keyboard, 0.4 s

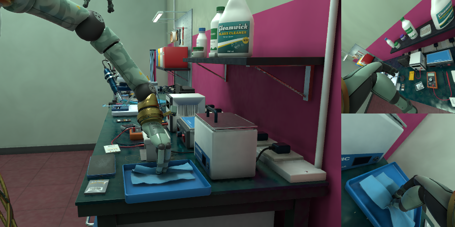R -23 263 642, 0 100 0, 32 0 -95, 0, tips 13 31 104, 17 41 105, 3 39 105. L -220 -158 915, 0 100 0, -59 0 -81, 81, tips 13 10 103, 18 -89 104, 3 -89 105. Camera 1045, 0 19 98, 100 1 0

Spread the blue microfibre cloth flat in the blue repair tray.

R> d2 f3 s11
